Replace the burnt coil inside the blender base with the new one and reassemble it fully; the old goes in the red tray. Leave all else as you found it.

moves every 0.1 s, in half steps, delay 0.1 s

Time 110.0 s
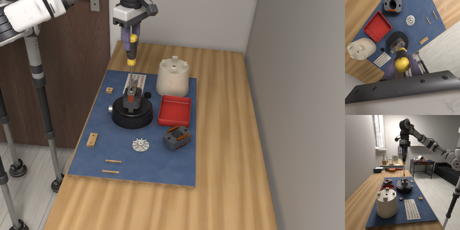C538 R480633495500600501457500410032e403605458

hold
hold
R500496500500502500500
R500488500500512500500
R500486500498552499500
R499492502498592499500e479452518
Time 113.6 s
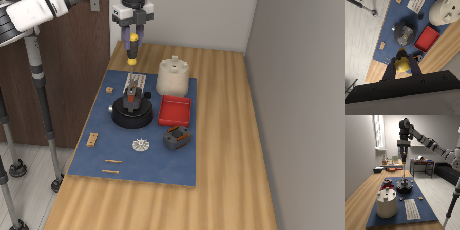C538 R481633496500600500564500577032e405605458

R497504501500382500500e498500499
R498504499502382501500e495494502
R498504499502382501500e498502499
R498504499500382500500e498502499
R498504499500380500500e498502499
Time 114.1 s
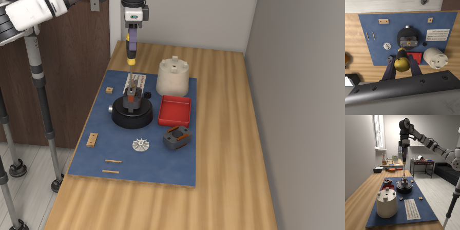C538 R481633496500600500464500593032e405605458

R496504498500382500500e497506496
R497504496500382500500e496500498
R499504497500382500500e496498500
R499504497500382500500e496500500
R499504497500382500500e496500500
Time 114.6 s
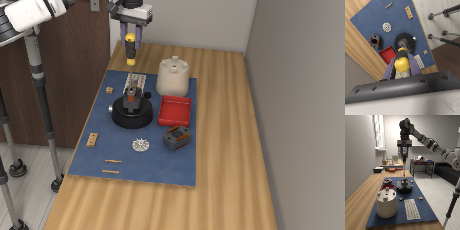C538 R480633496500600500401500512032e404605458

R500504496500382500500e499506497
R500504496500382500500e498500499
R502504496500380500500e501504498
R502504496500388500500e498500499
R502504496500430500500
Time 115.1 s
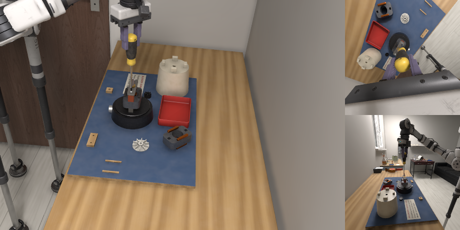C538 R480633495500600500442500419032e404605458

R501504498500474500500
hold
hold
R500494500500502500500
R500488500500514500500
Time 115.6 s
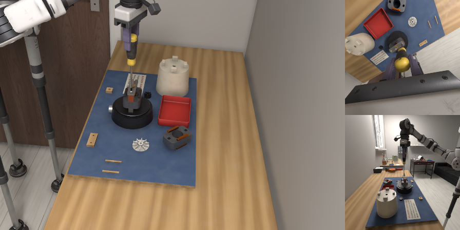C538 R480633495500600500459500409032e404605458

R500488500500552500500e486466513
R499494502500592500500e476450519
R499496502498610499500
R501498503498614499500e490476510
R501500503500614500500e503502499
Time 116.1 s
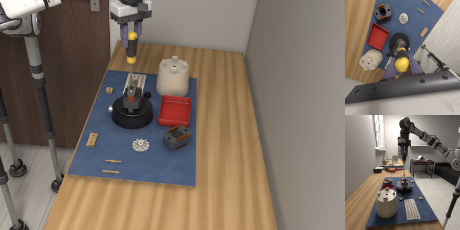C538 R480631495500600500411500455032e400596461

R502502501500614500500e500498500
R502500501500616500500e499496502
R501498503498616499500e503502499
R502500501498614499500e502502501
R504500502500614500500e502500501
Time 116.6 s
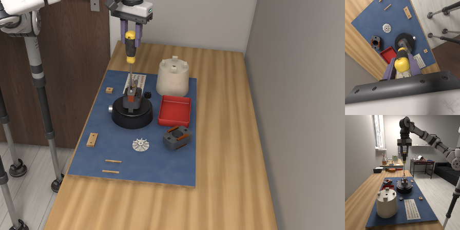C538 R480631496500600500417500556032e400596461

R502498501501616498500e504506497
R503498499498616499500e499496502
R503500499500614500500e501496503
R503500499500614500500e503502499
R503500499500616500500e503502499
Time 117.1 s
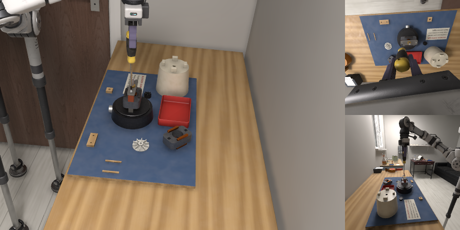C538 R481631496500600500508500600032e401596462

R501500498500616500500e503502499
R501500498498616499500e504506497
R499500497498614499500e499496502
R499500497500614500500e499496502
R499498497500616500500e501502498
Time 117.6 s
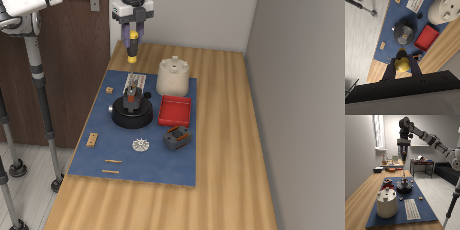C538 R481631495500600500591500542032e401596461

R499500497500616500500e499498502
R499502497500608500500e498502499
R498508499500568500500e501512494
R500514500500516500500
R502512501500456500500
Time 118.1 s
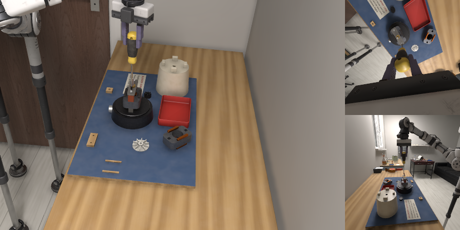C538 R481632495500600500592500461032e401598460

R502506501500410500500e515528490
R501504503500388500500
R501504503502384501500
R501504503502382501500e510520494
R499504502502382501500e504508497
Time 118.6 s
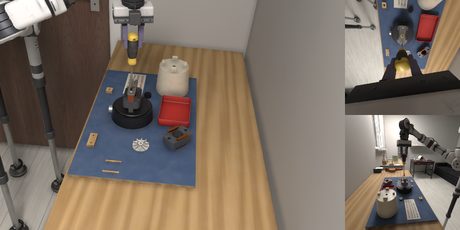C538 R481633495500600500585500553032e405605458

R499504502500382500500e499504497
R499504502500382500500e495494502
R499504502502382501500e496498500
R497504501502382501500e498500499
R497504501500382500500e498502499
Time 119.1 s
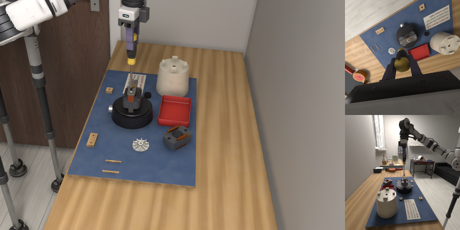C538 R481633496500600500504500600032e405605458

R496504498500382500500e499506497
R496504498500382500500e496502498
R499504497499382502500e501506498
R499504497499382502500e498502499
R497504496500382500500e493494501
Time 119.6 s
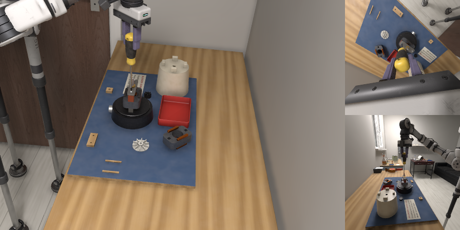C538 R480633496500600500414500551032e405606458

R497504496500382500500e494498499
R500504496500382500500e496500500
R502504496499382502500e501506498
R500504496500382500500e498502499
R500504496500382500500e496502498
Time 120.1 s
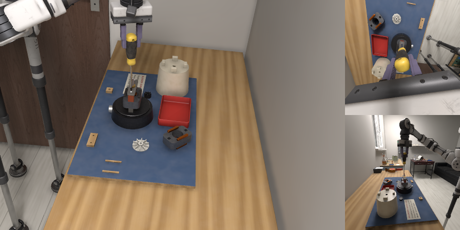C538 R480633495500600500414500449032e404606458

R502504496500390500500e498500499
R502504496500430500500
R501504498
hold
hold
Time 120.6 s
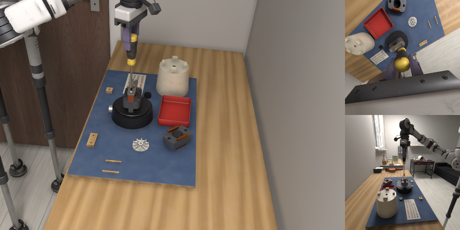C538 R480633495500600500460500408032e404606458

R503496499500502500500
R502488501500514500500
R500486500498552499500
R497492501498592499500e475454516
R499498502500610500500e473448520
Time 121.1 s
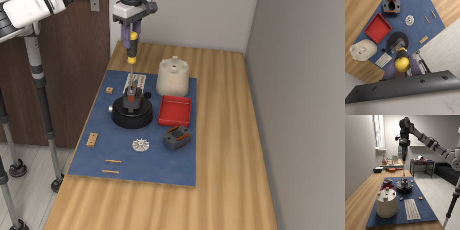C538 R480631495500600500423500436032e402600460

R499500502500614500500e485472510
R501500503500614500500e496494503
R501500503498614499500e499496502
R501498503498616499500e499498502
R501498503501616498500e499498502
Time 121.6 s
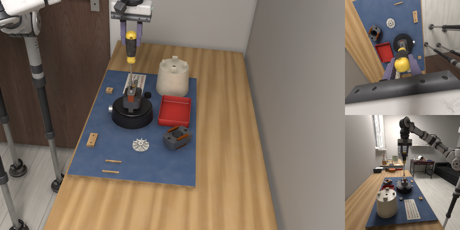C538 R480631496500600500403500526032e400596461

R502500501501616498500e500500500
R503500499500614500500e505502498
R502500501500614500500e507504499
R503500499500616500500e505498503
R503500499500616500500e504498502
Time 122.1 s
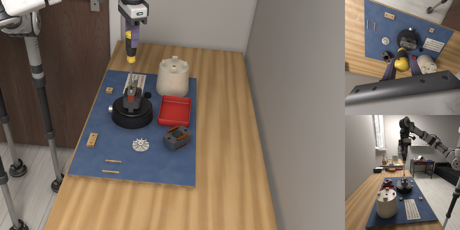C538 R481631496500600500476500597032e401596461

R503500499498614499500e501496503
R503500499498614499500e502498501
R501500498500616500500e505504498
R501500498500616500500e499496502
R499500497500616500500e499496502
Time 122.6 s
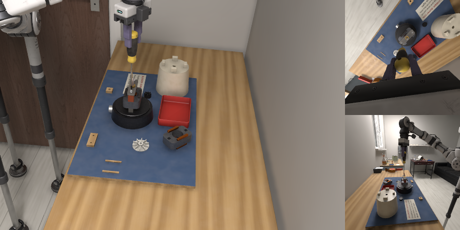C538 R481631496500600500573500568032e401596462

R499498497500614500500e501504498
R499498497500614500500e501504498
R499500497500616500500e500500500
R499500497500608500500
R498508499500568500500
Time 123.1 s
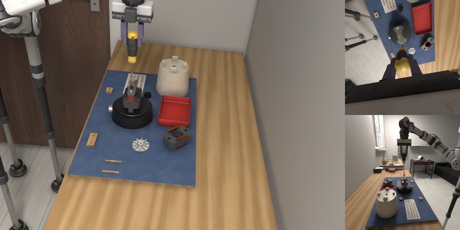C538 R481631495500600500596500471032e400595462

R500514500500518500500
R500514500500456500500
R502506501500410500500e522546480
R502504501500388500500e521544482
R501504503502384501500
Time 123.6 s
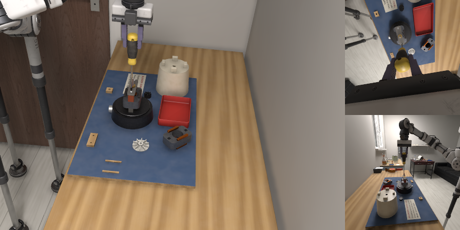C538 R481633495500600500599500514032e402600460

R501504503500384500500
R501504503500382500500e510520494
R499504502502382501500e504510497
R499504502502384501500e499506497
R499504502500384500500e498502499
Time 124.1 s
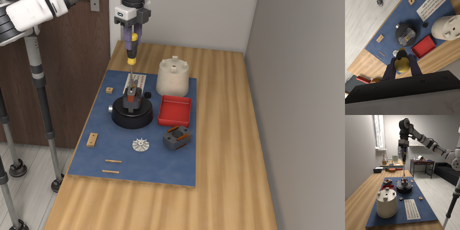C538 R481633496500600500536500593032e405605458

R497504501500382500500e499504497
R497504501500382500500e496500498
R498504499500382500500e499506497
R496504498500384500500e498502499
R496504498500384500500e493494501
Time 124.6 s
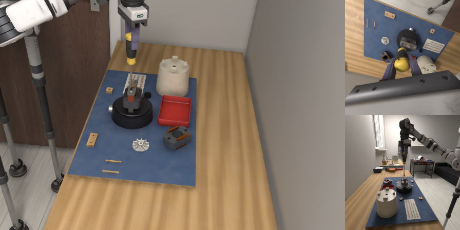C538 R481633496500600500436500577032e405606458

R499504497500384500500e498502499
R499504497499382502500e497500501
R499504497499382502500e501504498
R500504496500382500500e496502498
R500504496500382500500e496502498
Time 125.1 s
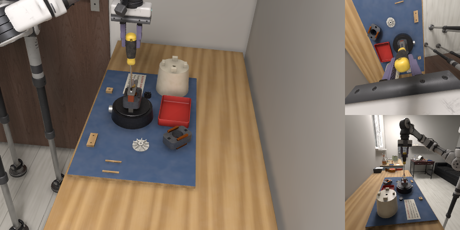C538 R480633496500600500402500481032e404605458

R500504496500384500500e498502499
R502504496500384500500e496496500
R502504496500390500500e501506498
R501504498500430500500
R501504498500474500500
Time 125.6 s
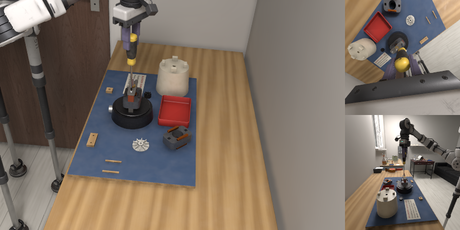C538 R480633495500600500456500410032e404606458

R501504498500494500500
hold
hold
R502502501500506500500
R500500500500510500500
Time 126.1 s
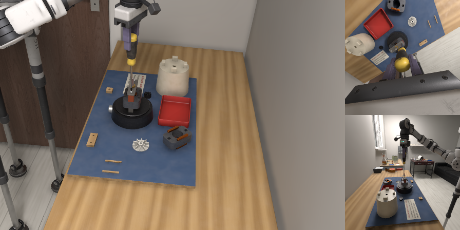C538 R480633495500600500457500410032e405606458

R500496500500510500500
R500488500
R500482500
R500480500500508500500
R499488502500548500500
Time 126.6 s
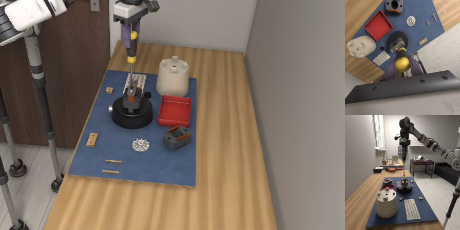C538 R480630495500600500451500413032e404604458

R497494505498590499500
R495498509498610499500e471446520
R492498514500614500500e483466514
R491498516501614498500e488478509
R492498519501614498500e493488505
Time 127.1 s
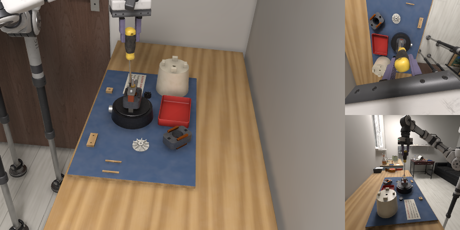C538 R479629498500600500401500489032e399595462

R491498520500614500500e498494504
R493498521500614500500e504502500
R495500522500614500500e510506499
R496498523500616500500e512504500
R501500523500616500500e511498504
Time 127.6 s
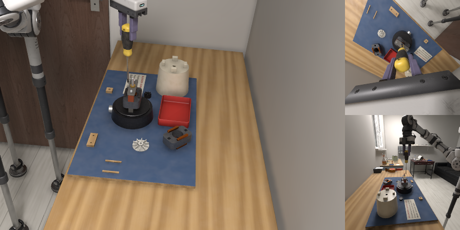C538 R477628503500600500442500581032e400595462

R504500523500614500500e513498505
R506502522500614500500e517502502
R510502519500614500500e522506501
R513504518500616500500e524508502
R514504517500616500500e519500506
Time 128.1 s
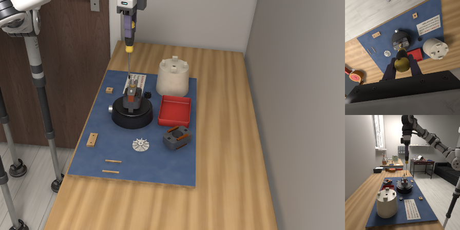C538 R479629509500600500542500591032e405595463

R513502514500614500500e517498507
R511502513498614499500e521506503
R510502510498616499500e517504502
R509502509500616500500e509496505
R504500505500614500500e505498503
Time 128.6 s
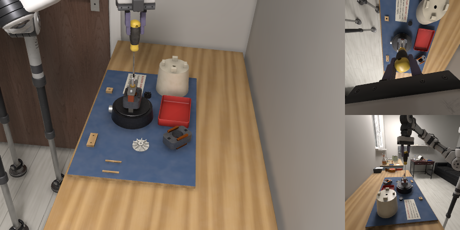C538 R482630512500600500600500507032e409595464

R502500501500606500500e496488507
R502500501500568500500
R500500500500526500500
hold
hold
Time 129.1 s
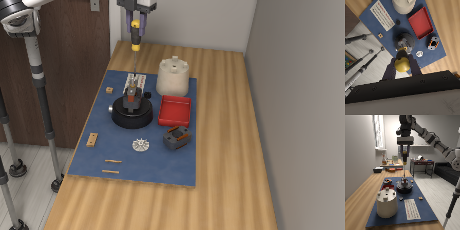C538 R482630513500600500590500457032e408593465

R499508502500500500500
R497514501
R497520501
R500520500500492500500
R502512501500456500500
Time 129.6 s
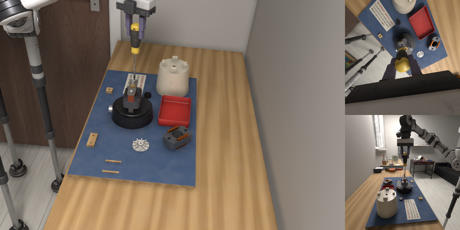C538 R482633513500600500591500459032e408595464

R502506501500416500500e526546482
R504506502502394501500
R504504502502390501500
R501504503502390501500e515528493
R501504503500390500500e510522494
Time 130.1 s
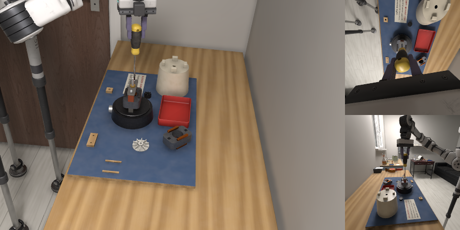C538 R482634513500600500584500554032e415605461

R499504502502390501500e502510496
R499504502502390501500e501506498
R499504502502390501500e498502499
R498504504500388500500e498500499
R497504501500388500500e501504498
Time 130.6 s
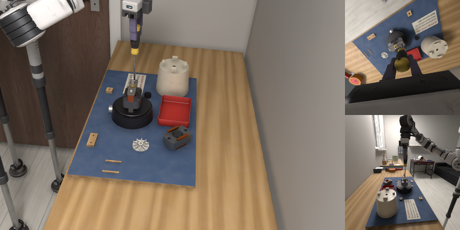C538 R482634514500600500509500600032e415606461

R497504501500390500500e498500499
R498504499502390501500e498502499
R498504499499390502500e498500499
R498504499500390500500e493494501
R498504499500390500500e496498500
